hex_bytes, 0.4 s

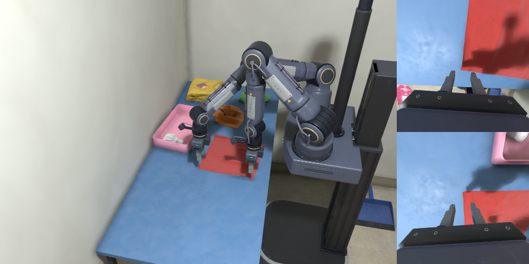R -23 1067 1233, 0 100 0, 28 0 96, 36. L 206 1088 1165, 0 100 0, 27 0 96, 37. Base. Camera 1159, -2 60 80, 100 3 0

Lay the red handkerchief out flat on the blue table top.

81380C8A37EA7F97CDABB7F87F587D7F880A7D4AA1800800800
